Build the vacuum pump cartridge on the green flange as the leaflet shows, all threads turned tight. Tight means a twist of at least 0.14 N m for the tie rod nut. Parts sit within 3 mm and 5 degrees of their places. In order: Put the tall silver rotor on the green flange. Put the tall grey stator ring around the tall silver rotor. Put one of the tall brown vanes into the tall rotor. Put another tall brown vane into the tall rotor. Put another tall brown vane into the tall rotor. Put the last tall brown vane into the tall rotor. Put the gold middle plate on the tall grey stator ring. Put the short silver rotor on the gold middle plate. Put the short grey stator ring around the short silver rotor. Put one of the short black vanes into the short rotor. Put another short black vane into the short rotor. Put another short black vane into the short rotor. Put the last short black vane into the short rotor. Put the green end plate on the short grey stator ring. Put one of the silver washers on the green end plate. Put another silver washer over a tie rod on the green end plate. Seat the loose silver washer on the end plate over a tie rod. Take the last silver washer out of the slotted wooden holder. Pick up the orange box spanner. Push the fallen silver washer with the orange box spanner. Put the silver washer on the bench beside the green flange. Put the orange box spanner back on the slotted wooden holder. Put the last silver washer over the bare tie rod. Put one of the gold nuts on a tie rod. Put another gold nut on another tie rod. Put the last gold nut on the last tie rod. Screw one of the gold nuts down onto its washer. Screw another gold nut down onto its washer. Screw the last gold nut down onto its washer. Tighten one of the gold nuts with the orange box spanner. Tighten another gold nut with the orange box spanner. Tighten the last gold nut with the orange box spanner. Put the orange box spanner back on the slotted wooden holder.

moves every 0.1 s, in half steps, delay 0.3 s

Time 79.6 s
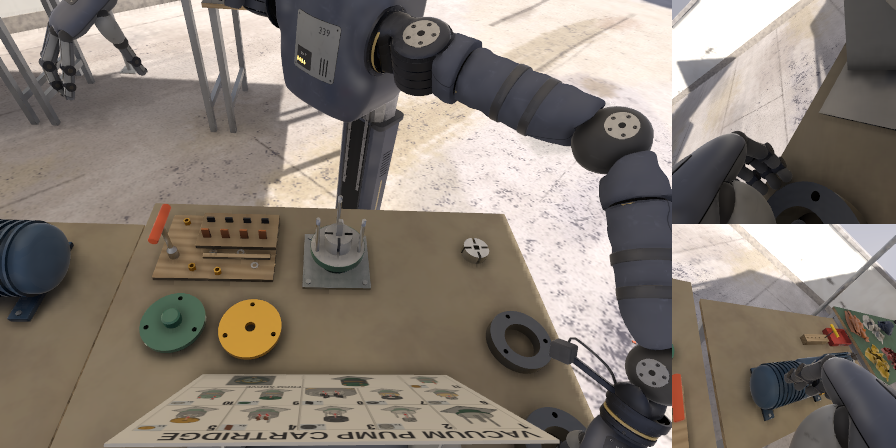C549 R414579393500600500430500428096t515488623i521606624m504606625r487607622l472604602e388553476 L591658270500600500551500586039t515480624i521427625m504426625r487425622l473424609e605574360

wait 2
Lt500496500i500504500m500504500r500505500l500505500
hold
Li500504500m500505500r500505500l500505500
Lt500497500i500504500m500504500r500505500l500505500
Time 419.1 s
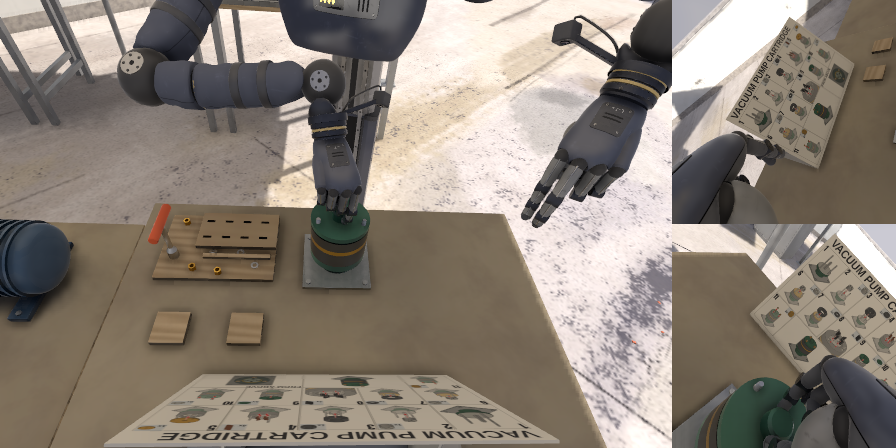C549 R513623368499600499530499405013t516528624i516566625m506545563r490543556l478542551e426583404 L583586345500600500562500578096t515512623i523395625m507394626r490460566l479461560e650535425

hold
R500498500
R500500500t504530489i505469487
R500498500t501511497i501489497
Rt500499500i501501500
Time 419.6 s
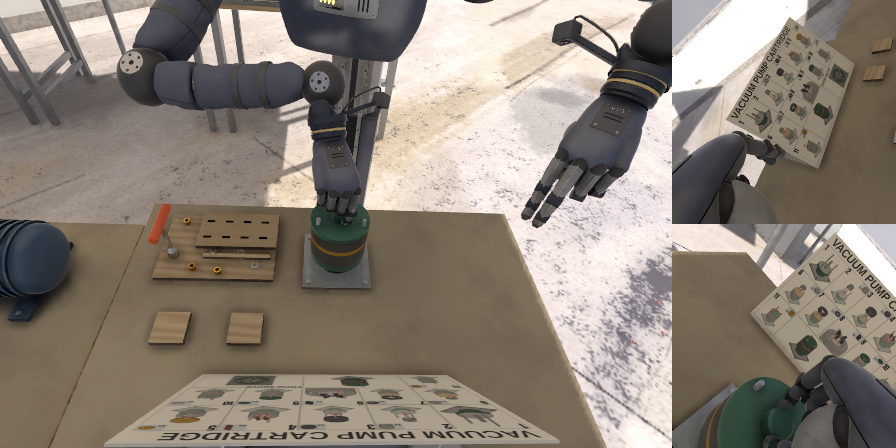C549 R513624368499600499530499405013t516528624i516566625m506545563r490543556l478542551e426583405 L583586345500600500562500578096t515512623i523395625m507394626r490460566l479461560e650535425

R498496501t500498500i501502500
Rt500497500i500503500
R500496500t500497500i500503500
R500494500t500496500i500504500m500499505r500498504l501498503
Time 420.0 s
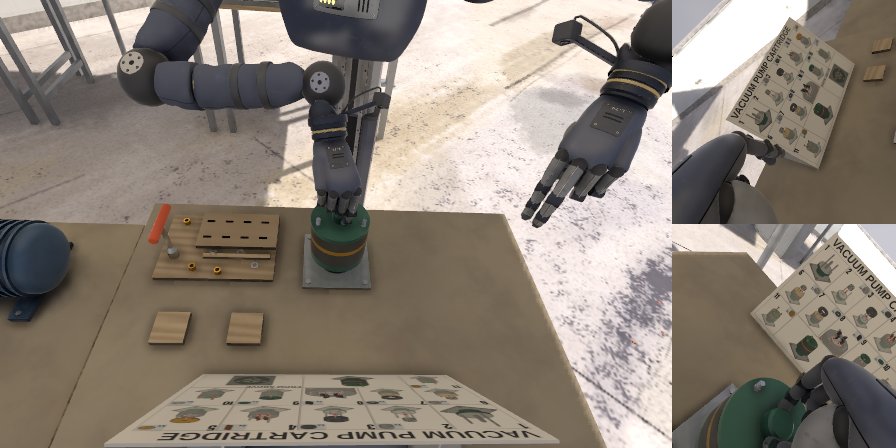C549 R513624368499600499530499405016t515526624i516569625m506545563r490543556l478542551e426583404 L583586345500600500562500578096t515512623i523395625m507394626r490460566l479461560e650535425

R501488502i500502500m500498507r500499503l501497505
R501480502m500498508r500498507l501497505
R498472501m500500506r500500504l500499504
R498470501m500500504r500500504l500500504
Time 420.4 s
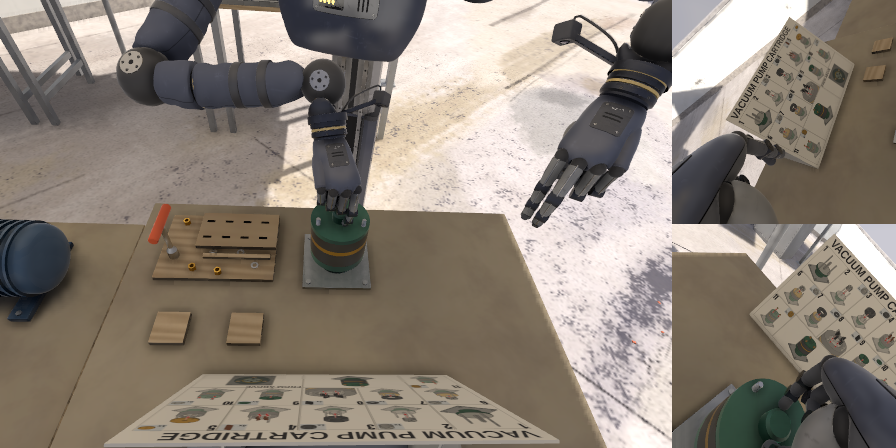C549 R513622368499600499530499405022t515522624i516573625m506544566r490542558l478541552e426583404 L583586346500600500562500578096t515512623i523395625m507394626r490460566l479461560e650535425

R500480500r500500502
Rt500501501r500500502
Rm500500501
Rr500499501
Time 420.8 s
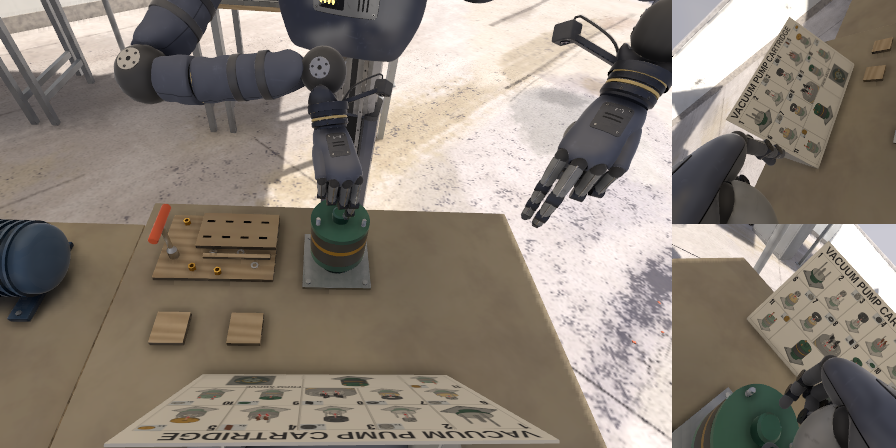C549 R513617368499600499530499405022t515521624i516573625m506543573r490541563l478539558e426581403 L583586346500600500562500578096t515512623i523395625m507394626r490460566l479461560e650535425

Rr500499501
Rt500496500i499504501
Rt500486501i499515501
Rt500475500i500525500
Rt500472498i500526498
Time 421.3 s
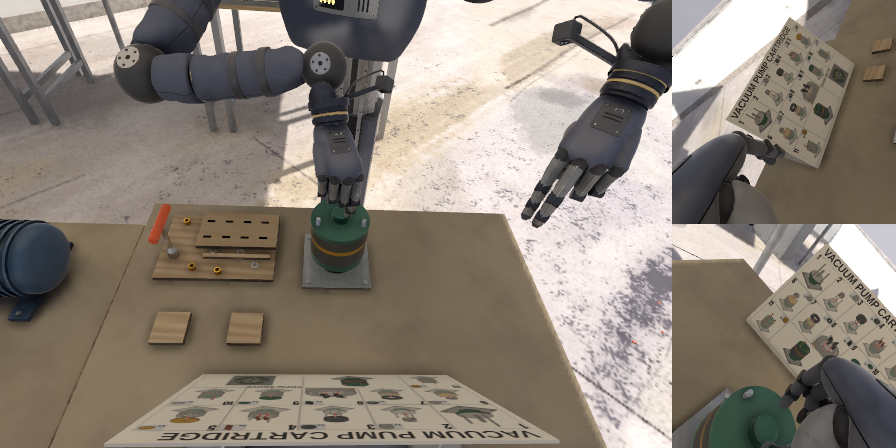C549 R513616368499600499530499405022t515521625i515574626m506543574r490540565l478539559e426581403 L583586346500600500562500578096t515512623i523395625m507394626r490460566l479461560e650535425

Rt500480497i501517497
hold
Rt500496499
hold
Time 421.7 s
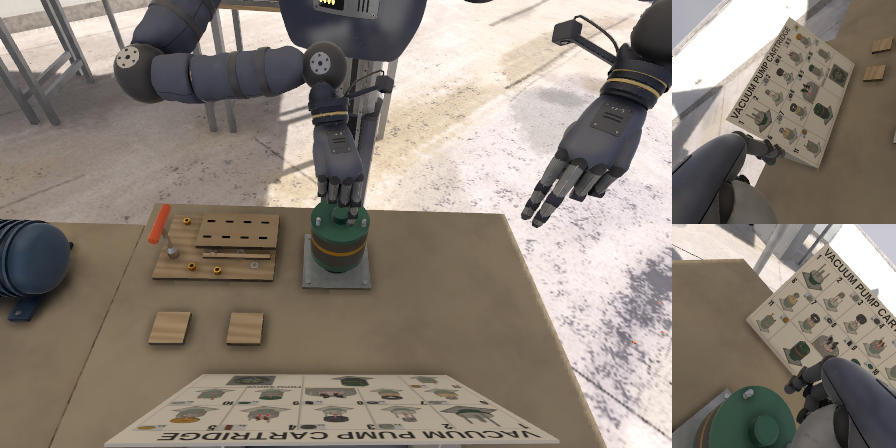C549 R513616368499600499530499405063t515494625i515602625m506543574r490540566l478539559e426581403 L583586345500600500562500578096t515512623i523395625m507394626r490460566l479461560e650535425

hold
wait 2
R492500498500494500500t500508502i499497501
R483500497500486500500t500515501i499488501
R476502497500480500500t500515500i500488501
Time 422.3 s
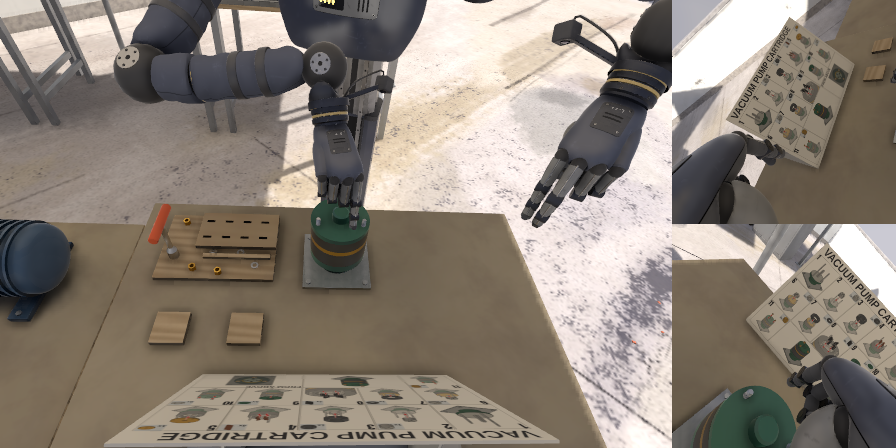C549 R513616368499600499530499405071t515488623i516603625m506543574r490540566l478539559e426581403 L583586346500600500562500578096t515512623i523395625m507394626r490460566l479461560e650535425

R473504496500478500500t500511496i500490496
R471504496502476499500t500509491i500491489
R468504495502472499500t501511484i501489483
R462504494500468500500t500509486i501490486e447468522
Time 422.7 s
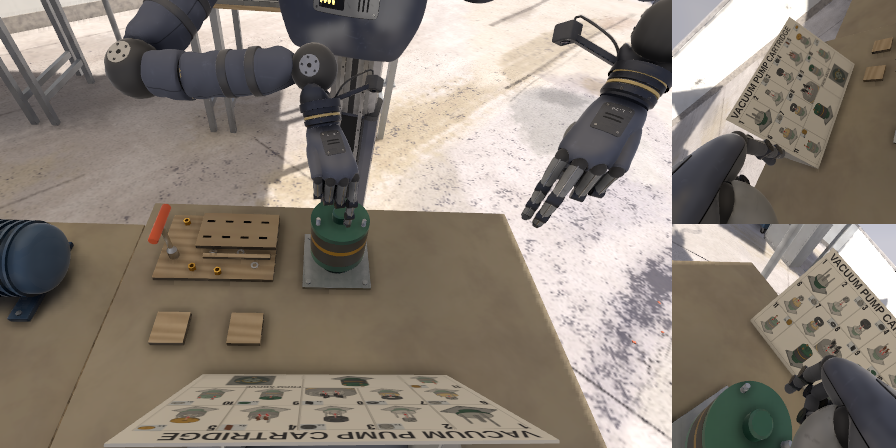C549 R508617367499600498543499410047t515504623i515589625m506543574r490540566l478539559e419578405 L583586346500600500562500578096t515512623i523395625m507394626r490460566l479461560e650535425

R458504495500464500500t501511491i502490493
R457506493502462499500t501510497i501490498
R457506493502462499500t501506499i501495500
R457506493500464500500t500501500i500496500
